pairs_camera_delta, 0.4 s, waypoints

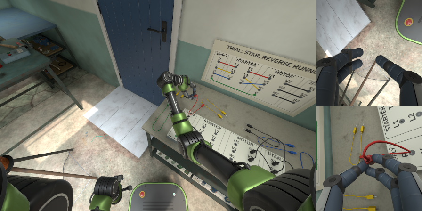R 223 -65 796, 64 56 52, -59 79 -13, 0, tips 0 -9 145, 12 13 146, -12 -2 142. L -220 451 732, -7 20 98, 16 97 -18, 22, tips 0 20 145, 12 -19 146, -12 -19 146. Base. Head 0 53. Camera 1551, 0 -60 -80

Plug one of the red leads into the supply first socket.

R: position x=-44 y=+97 z=+12 rotation rx=-4.8 ry=-0.5 rz=+0.6 thumb thumb_x=+0 thumb_y=+24 thumb_z=-13 index index_x=+0 index_y=-28 index_z=-16 middle middle_x=+0 middle_y=-12 middle_z=-7 | L: position x=+1 y=+0 z=+0 grip=+1 thumb thumb_x=+0 thumb_y=-1 thumb_z=+0 index index_x=+0 index_y=-1 index_z=+0 middle middle_x=+0 middle_y=+0 middle_z=+0 | base forward=+0 left=+0 turn_left=+0.1
